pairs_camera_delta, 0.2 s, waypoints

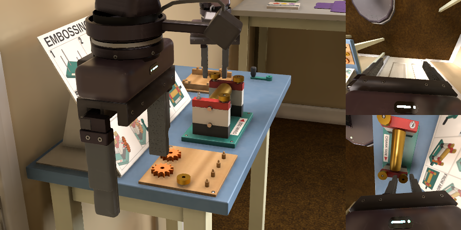R 98 -100 1181, 2 92 39, -99 -2 11, 33. L -37 54 495, 3 92 39, -35 37 -86, 110. Base. Camera 484, -2 -92 -39

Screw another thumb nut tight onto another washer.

R: position x=+0 y=+0 z=+0 rotation rx=+0.0 ry=+0.4 rz=+0.1 grip=-16 | L: position x=+0 y=+0 z=+0 rotation rx=+0.0 ry=+0.0 rz=+0.1 | base forward=+0 left=+0 turn_left=+0.0
